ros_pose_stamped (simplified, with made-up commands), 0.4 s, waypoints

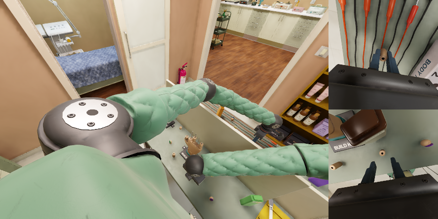R 377 160 894, 14 0 -99, 0 -100 0, 40. L 923 66 852, 0 0 -100, -100 0 0, 18. Base. Head 53 46. Camera 117 67 1676, 41 55 -73, 80 -60 -1
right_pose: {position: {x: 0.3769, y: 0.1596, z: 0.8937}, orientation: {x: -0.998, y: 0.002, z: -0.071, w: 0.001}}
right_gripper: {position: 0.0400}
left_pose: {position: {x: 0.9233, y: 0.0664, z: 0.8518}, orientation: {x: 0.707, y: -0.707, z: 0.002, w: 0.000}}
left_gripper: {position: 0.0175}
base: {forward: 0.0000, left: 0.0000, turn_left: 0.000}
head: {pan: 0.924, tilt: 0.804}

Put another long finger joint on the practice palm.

right_pose: {position: {x: 0.3767, y: 0.1596, z: 0.8935}, orientation: {x: -0.997, y: 0.002, z: -0.071, w: 0.001}}
left_pose: {position: {x: 0.9051, y: 0.0757, z: 1.0001}, orientation: {x: 0.707, y: -0.707, z: 0.001, w: 0.001}}
left_gripper: {position: 0.0009}
base: {forward: 0.0001, left: 0.0000, turn_left: 0.000}
head: {pan: 0.923, tilt: 0.802}
